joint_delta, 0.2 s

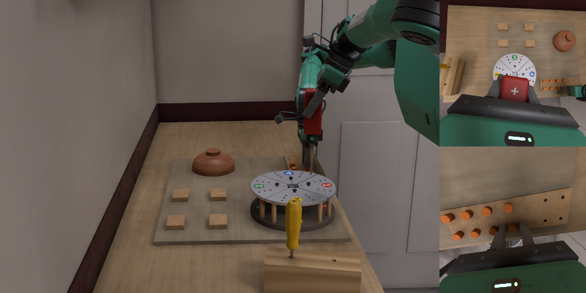R joints 66 60 -92 134 -115 82 -101, 379 -238 36, 1 0 -100, -6 -100 0, 31. L joints 123 38 -105 137 82 -73 87, 454 93 301, 48 -11 -87, -25 -97 -1, 42. Torso joints 693. Base. Camera 743 1322 635, -5 -95 -32, -100 6 -2

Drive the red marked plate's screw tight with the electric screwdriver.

R500499500500500501501500 L489454504487489501536490 B500500500
